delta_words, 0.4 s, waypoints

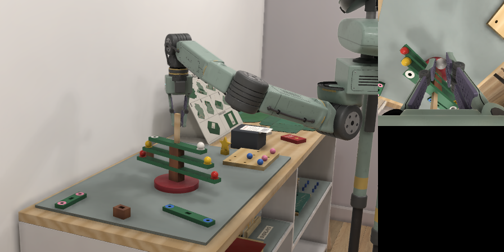R -27 397 1707, 1 100 1, 99 -2 13, 19. Base. Camera 585, 0 24 97, 100 -2 0

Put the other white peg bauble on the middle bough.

R left 66 up 13 near 51 cw 1 tipleft 1 close 8 B500500500
